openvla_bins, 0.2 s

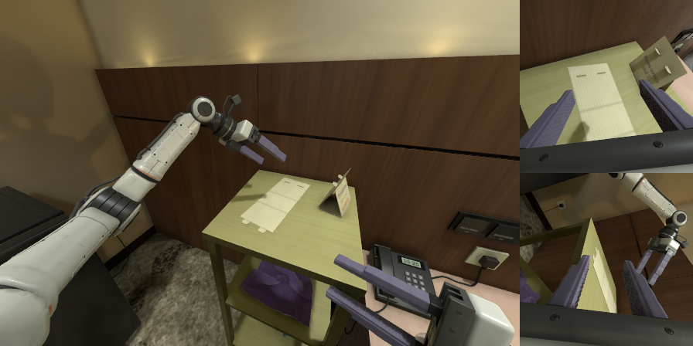R 138 184 305, -74 -22 64, 18 -98 -13, 51. L 34 -48 591, 71 43 56, 62 -2 -78, 100. Base. Camera 384, 0 -88 -47

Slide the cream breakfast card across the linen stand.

119 145 135 149 138 121 72 154 134 156 136 109 142 199 128 128 128
